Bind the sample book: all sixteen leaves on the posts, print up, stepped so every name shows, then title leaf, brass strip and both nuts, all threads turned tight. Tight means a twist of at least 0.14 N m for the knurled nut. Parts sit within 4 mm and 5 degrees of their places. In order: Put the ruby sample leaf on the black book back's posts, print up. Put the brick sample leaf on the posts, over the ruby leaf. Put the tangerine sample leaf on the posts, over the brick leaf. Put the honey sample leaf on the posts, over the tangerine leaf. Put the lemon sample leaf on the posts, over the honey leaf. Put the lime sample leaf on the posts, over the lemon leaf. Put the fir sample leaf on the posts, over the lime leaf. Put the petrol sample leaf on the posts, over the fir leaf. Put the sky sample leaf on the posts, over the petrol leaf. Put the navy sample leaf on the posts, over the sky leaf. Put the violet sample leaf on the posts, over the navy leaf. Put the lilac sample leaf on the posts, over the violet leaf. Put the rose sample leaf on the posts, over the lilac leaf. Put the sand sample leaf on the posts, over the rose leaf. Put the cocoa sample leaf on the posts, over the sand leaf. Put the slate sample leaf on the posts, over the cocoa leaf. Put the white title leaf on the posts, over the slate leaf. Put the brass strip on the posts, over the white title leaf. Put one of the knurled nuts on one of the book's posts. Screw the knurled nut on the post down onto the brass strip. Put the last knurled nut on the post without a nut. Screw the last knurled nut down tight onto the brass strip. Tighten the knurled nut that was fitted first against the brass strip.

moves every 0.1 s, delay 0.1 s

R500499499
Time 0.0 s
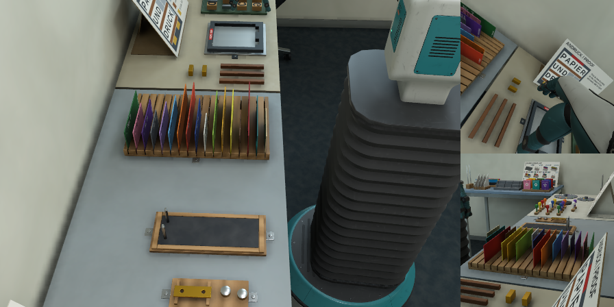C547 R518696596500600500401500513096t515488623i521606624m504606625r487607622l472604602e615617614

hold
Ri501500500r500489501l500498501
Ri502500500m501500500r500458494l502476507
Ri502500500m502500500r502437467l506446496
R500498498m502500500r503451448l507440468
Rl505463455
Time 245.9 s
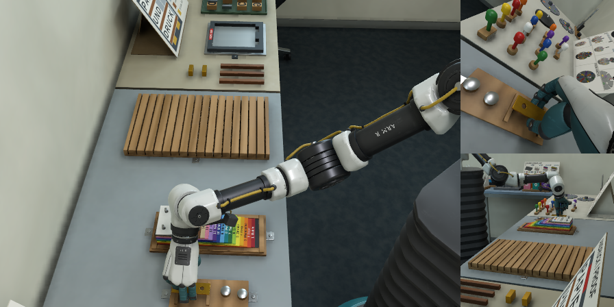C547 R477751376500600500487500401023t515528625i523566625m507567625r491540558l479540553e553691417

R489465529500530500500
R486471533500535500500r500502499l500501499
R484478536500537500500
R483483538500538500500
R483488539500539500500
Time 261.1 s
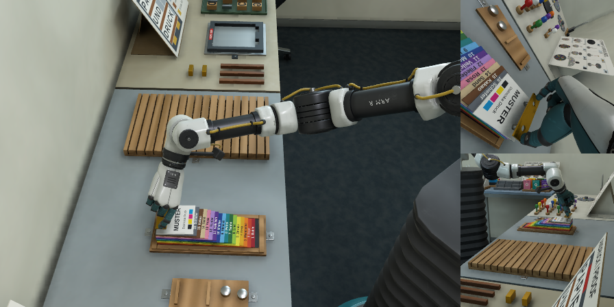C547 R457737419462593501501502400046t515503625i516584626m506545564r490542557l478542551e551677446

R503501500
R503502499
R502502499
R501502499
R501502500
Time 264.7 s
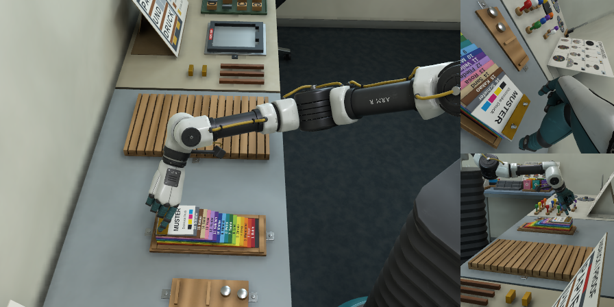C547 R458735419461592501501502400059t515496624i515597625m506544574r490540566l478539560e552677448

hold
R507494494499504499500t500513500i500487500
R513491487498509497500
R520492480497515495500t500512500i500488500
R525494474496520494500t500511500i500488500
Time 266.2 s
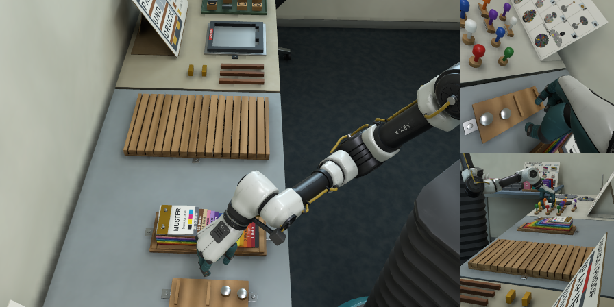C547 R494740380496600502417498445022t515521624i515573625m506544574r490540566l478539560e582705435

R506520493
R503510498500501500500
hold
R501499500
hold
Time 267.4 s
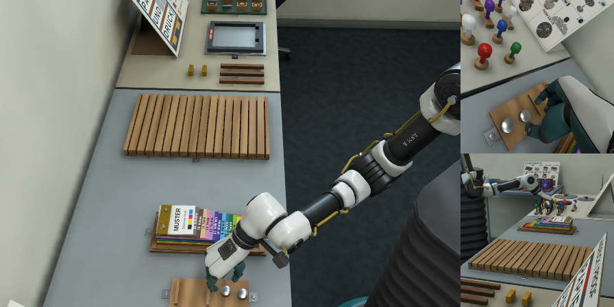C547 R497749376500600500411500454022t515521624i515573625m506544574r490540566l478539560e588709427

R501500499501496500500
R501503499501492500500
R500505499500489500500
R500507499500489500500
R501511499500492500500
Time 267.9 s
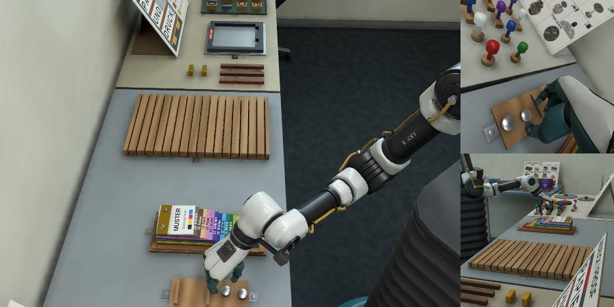C547 R497751376500600500417500444022t515521624i515573625m506544574r490540566l478539560e586708428

R501514499500496500500
R502514499
R501511499
R501505499
hold
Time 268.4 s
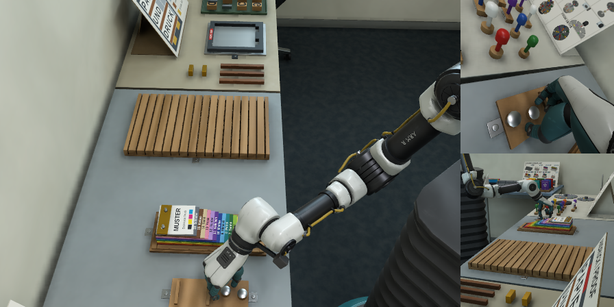C547 R497758376500600500420500439022t515521624i515573625m506544574r490540566l478539560e586708428

R501500499
hold
Rt500499500
Rt500505500i500496500
hold
Rt500505500i500495500
Rt500505500i500495500
Rt500505500i500495500
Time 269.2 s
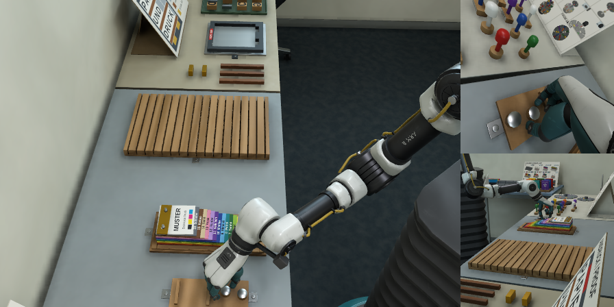C547 R497758376500600500420500439018t515524625i515570625m506544574r490540566l478539560e586708428

Rt500505500i500494500
Rt500505500i500494500
Rt500505500i500493500
Rt500502499i500496499
Rt501506498i501492498m500500499r500500499l501501499
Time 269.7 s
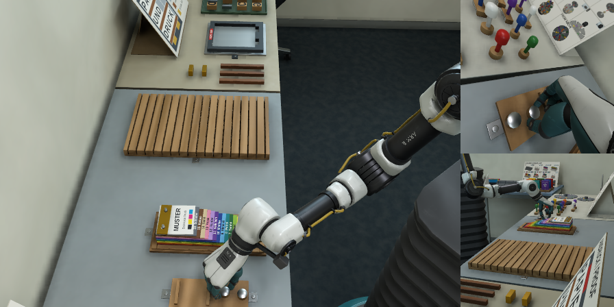C547 R497757376499600500420500439010t515529625i515566626m506544574r490540566l478539560e586708428

Rt501510497i502488496m500500497r500500497l501500497
Rt501512497i502487496l501500497
Ri502487496m500500497r500500497l501500497
Rt501512497m500500497r500500497l501501497
Rm500500497
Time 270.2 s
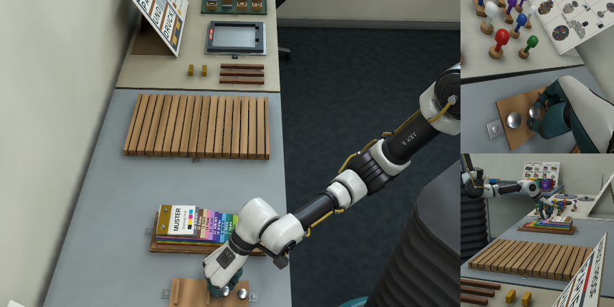C547 R497758376499600500420500439008t515530624i515564625m506544571r490540563l479539556e586708428

Rm500500497r500500497l500500498
Rm500500497l500500498
Rm500500497r500501497l500500498
R501494501
R500483502m500500497l500501499
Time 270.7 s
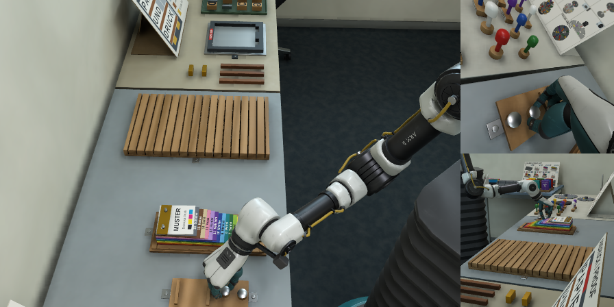C547 R497758376500600500420500439008t515530624i515564625m506544566r490540558l479540553e586708428

R494469507
R488461515500501500500m500501498r500501499l500501499
R479459526500503500500
R471462537500504500500
R463468546500505500500i502489497r499501499l500501499
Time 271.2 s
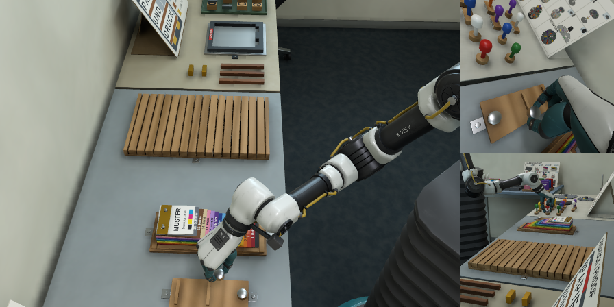C547 R492744382500600500419500441009t515530624i515563625m507545563r490542557l478541551e580703438

R459476551500505500500
R457482554500505500500
R457487554500505500500
R460493550500505500500
R465497544500505500500
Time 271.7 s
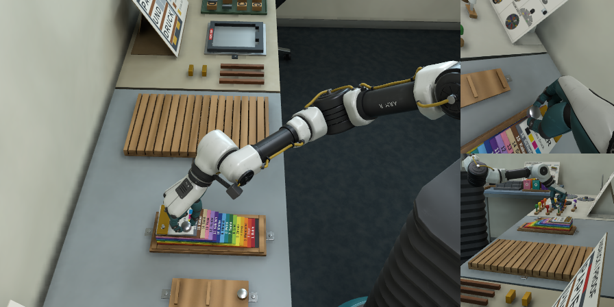C547 R471733409500600500414500448009t515530624i516563625m507545563r490543556l478542550e564684456

R471501536500504501500
R479505527500503501500
R487506517
hold
hold
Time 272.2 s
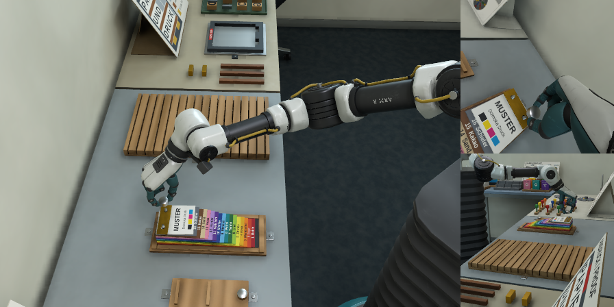C547 R457734427500600499411500454009t515530624i516563625m507545563r490543556l478542550e557679452

R502498499501501501500
hold
hold
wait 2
Rt502513496
R502497499
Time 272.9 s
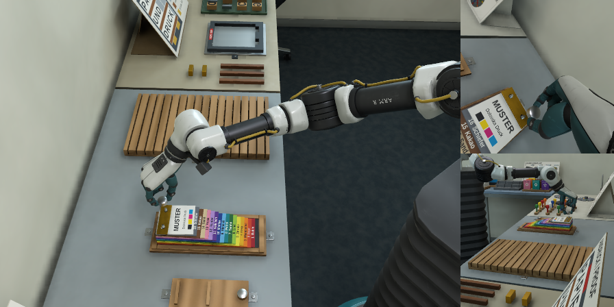C547 R456735427500600500411500454009t515530624i516563625m507545563r490543556l478542550e557680452

hold
hold
hold
R502499500
R502500500
R502502499
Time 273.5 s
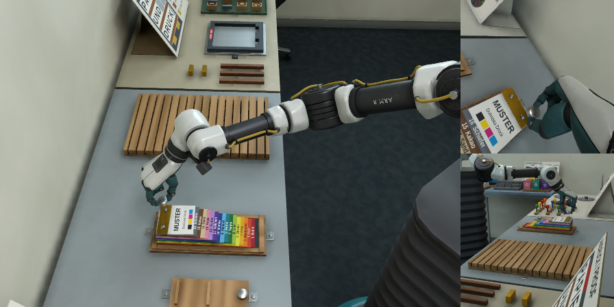C547 R457735427500600500411500454008t516531624i516564625m507545563r490543556l478542550e557679452

R502502499
R503502499
R503502499
R503503499
R502503499
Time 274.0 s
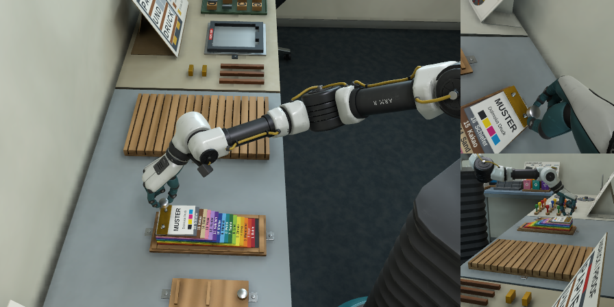C547 R457737427500600500411500454008t516531624i516564625m507545563r490543556l478542550e558680452

R502503499
R502502499
R502502499
R502503500
R501503499
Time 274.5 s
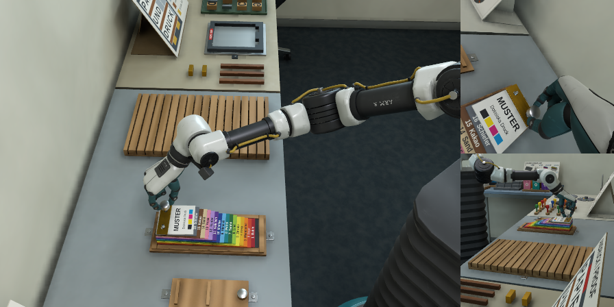C547 R458739427500600500411500454008t516531624i516564625m507545563r490543556l478542550e558681451

R501502499
R501502499
R502502500
R502502500
R501501500
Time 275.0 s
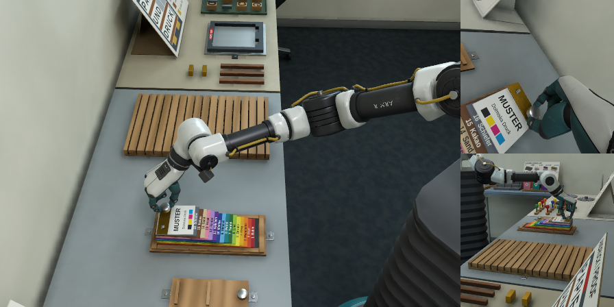C547 R458741427500600500411500454008t516531624i516564625m507545563r490543556l478542550e558682450

R501498499
hold
hold
hold
hold
hold
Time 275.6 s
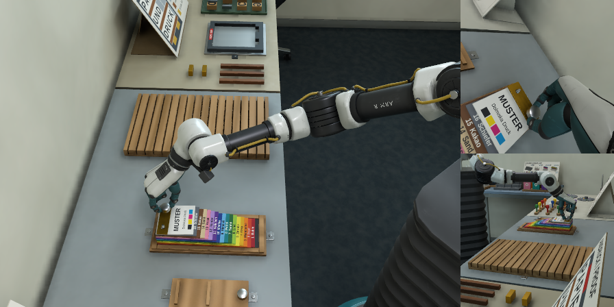C547 R458742427499600500411500454009t516530624i515564626m507545563r490543556l478542550e558683450

Rt501510498i501490498
Rt500502499i500498499m500500501r500500501l500500501
Rt500495500i500505500m500500502r500499502l500499502
Rt498496500i503505500m500500503r500499503
Rt493499500i508502500m500500503l501499502
Rt487503500i512497500r500500502
Rt486507500i512493500m500500502l501500501
Rt492507500i507493500r500500501l500500501
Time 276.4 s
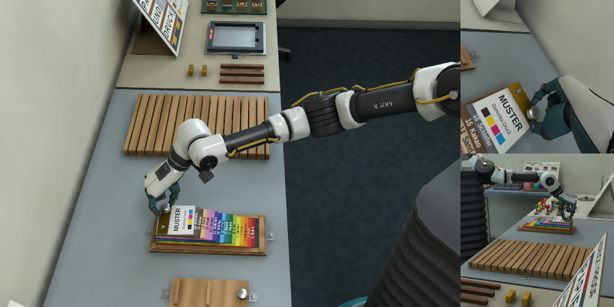C547 R458742427500600500411500454012t505528624i526566626m507545567r490542559l478541553e558683449

Rt500509499i500492499m500500502r500500501
Rt507510499i495490498r500500501l500500501
Rt508510499i494490498r500500501
Rt509506500i496493498
Ri496494497
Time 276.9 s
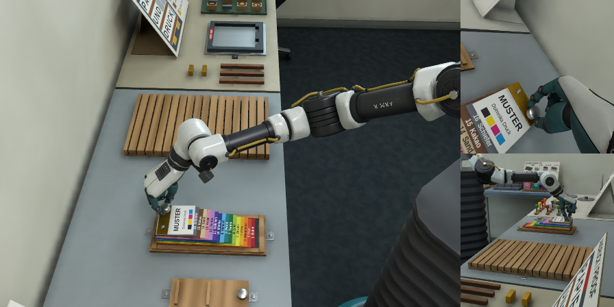C547 R458742427500600500411500454001t502536624i528558626m506545569r490542561l478541555e558683449

R502498500t510505499i495494497r500500501
Rt511506498i494494497
Rt511506498i493493497m500500501l501500501
Rt511507497i494492497
Rt511509497i495491497
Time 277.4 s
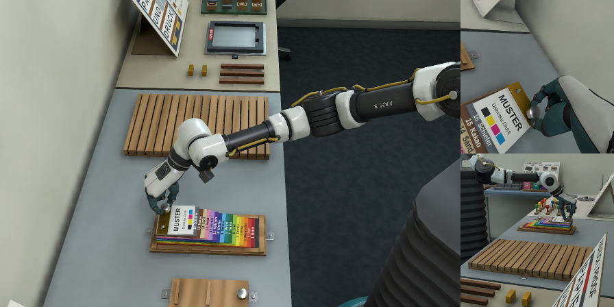C547 R458742427500600500411500454007t508532625i521563626m506545569r490542562l478541555e558682450

Ri496490497
Rt508511497
Rt503499500i498501500
Rt502496500i499504500
hold
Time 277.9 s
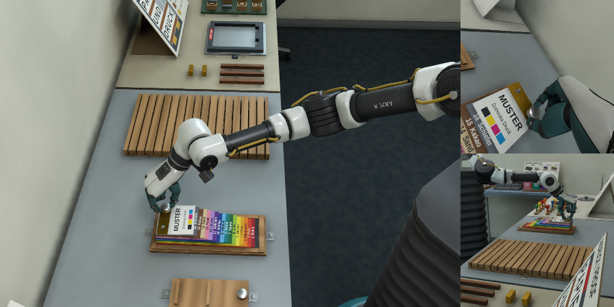C547 R458742427500600500411500454011t516529625i515565626m507545570r490542562l479541556e558682450

Rt495498499i505502499
Rt488502500i511499500
Rt484506500i514495500
Rt489508500i511493500
Rt497508499i504492499
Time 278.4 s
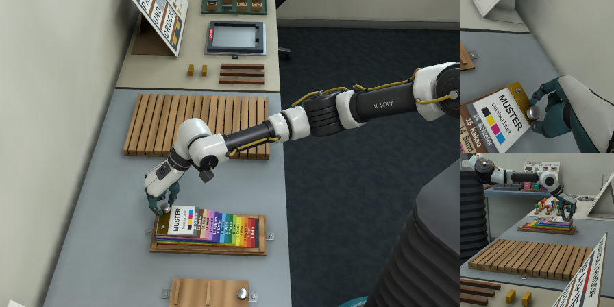C547 R458742427500600500411500454010t503530625i528565626m507545570r490542562l479541556e558682450

Rt504509499i497491498
Rt508510499i494490498
Rt509506500
Ri495492498
Rt509506499i495493497
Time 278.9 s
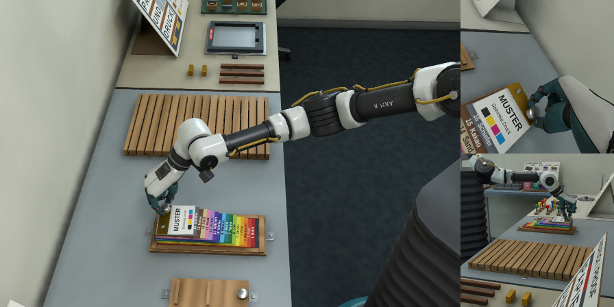C547 R458742427499600500411500454002t503535625i528559626m507545570r490542562l479541556e558682450

Rt509506498i494493497
Rt511506498i494493497
Rt511507498i494492497
Rt511508497i494491497
Rt510510497i495490497
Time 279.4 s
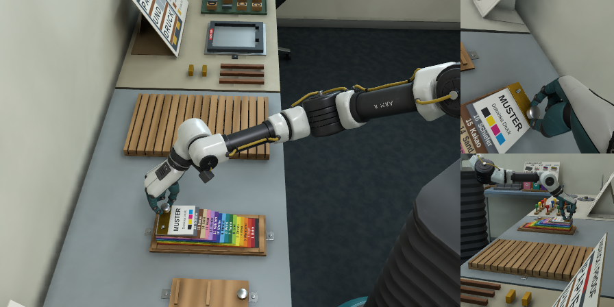C547 R458742427499600500411500454008t509531625i521563626m507545570r490542562l479541556e558682450

Rt509511497
Rt504500499i498500499
Rt503497499i499503499
Rt502496499i499504499
Rt498497500i502502500
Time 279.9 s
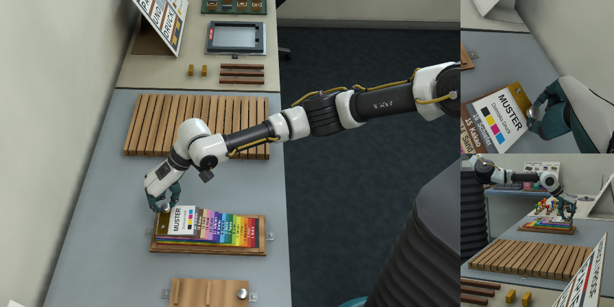C547 R458742427500600500411500454013t516528624i515567625m507545570r490542562l479541556e558682450

Rt491500500i509500500
Rt485504500i513496500
Rt486507500i513493500
Rt493508500i507492500
Rt502509500i500491499
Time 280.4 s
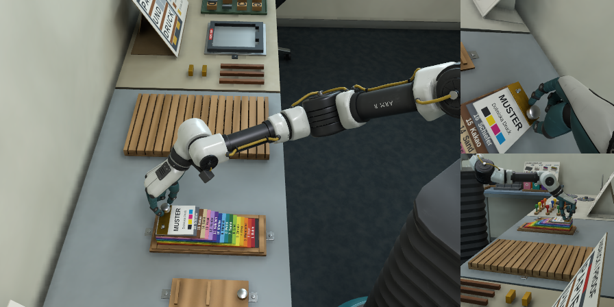C547 R458742427500600500411500454008t501531624i530563626m507545570r490542562l479541556e558682450

Rt507511500i495490498
Rt508510499i494490497
Rt509506500i495493498
Rt509505499i495493498
Rt510505498i494493497
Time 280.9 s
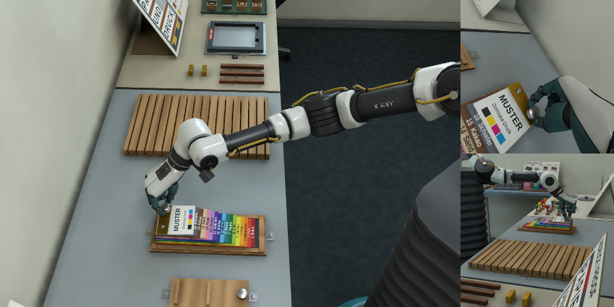C547 R458742427499600500411500454001t503536625i528559626m507545570r490542562l479541556e558682450

Rt510506498i493493497
Rt510507497i493493496
Rt510508497i494492496
Rt509509497i495491497
Rt508510497
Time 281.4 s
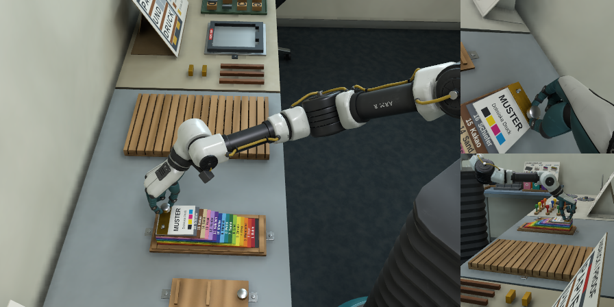C547 R458742427500600500411500454008t512531624i519564625m507545570r490542562l479541556e558682450

hold
Rt502498500i499502500
Rt501495500i499504500
Rt499496500i500504500
Rt494498500i506502500
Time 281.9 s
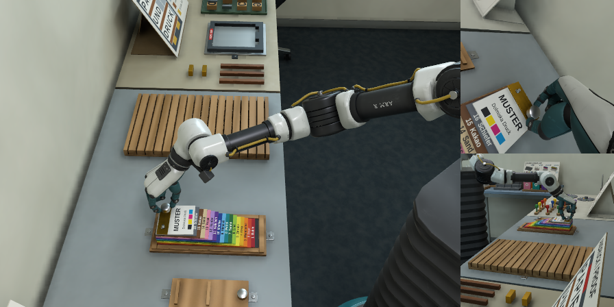C547 R458742427499600500411500454013t517528624i515567626m507545570r490542562l479541556e558682450

Rt487502500i511498500
Rt485506500i514494500
Rt490508500i510492500
Rt498509499i502492499
Rt505510499i496490498
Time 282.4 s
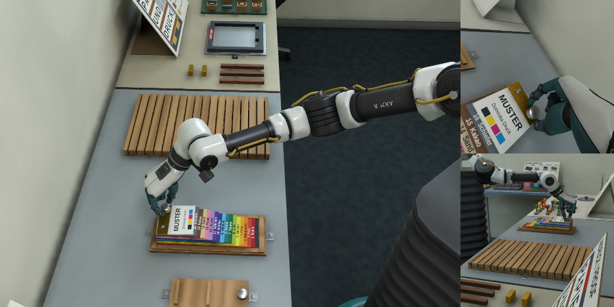C547 R458742427500600500411500454005t500533625i531561626m507545570r490542562l479541556e558682450

Rt508510499i494490497
Rt509506500i495493498
hold
Rt509505499i495494498
Rt510506498i495493497
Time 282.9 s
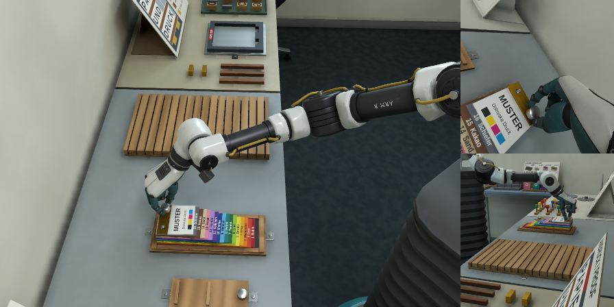C547 R458742427500600500411500454002t504535625i527560626m507545570r490542562l479541556e558682450

Rt511506498i494493497
Rt511507497i494492496
Rt510508497i493492497
Rt510510497
hold
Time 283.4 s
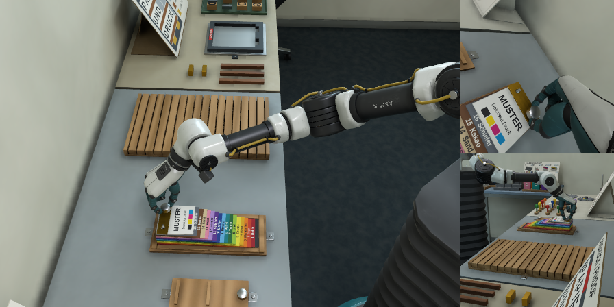C547 R458742427500600500411500454008t513531625i518564626m507545570r490542562l479541556e558682450

Rt503500500i498501500
Rt502496500i498504500
R501498499
Rt496497499i503502499
Rt489501500i510499500
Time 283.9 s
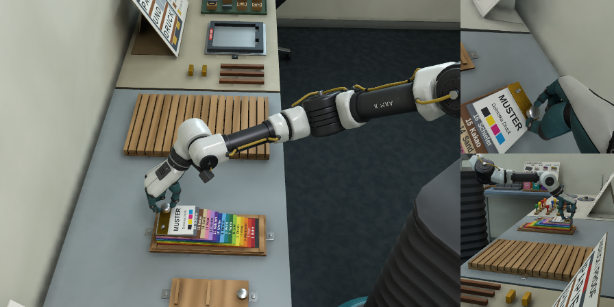C547 R458742427499600500411500454014t517527625i515567626m507545570r490542562l479541556e558682450

Rt485505500i514496500
Rt487507500i513494500
Rt495508499i506493499
Rt503509499i498491498
Rt508510499i494489498
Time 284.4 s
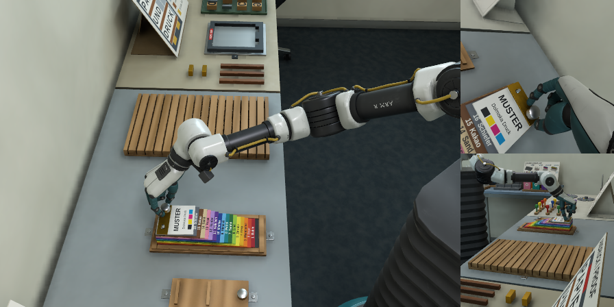C547 R458742427500600500411500454003t501534624i531560625m507545570r490542562l479541556e558683450

Rt509507500
Ri495493498
Rt509506499
Rt509506498i494494497
Rt511506498i494494497
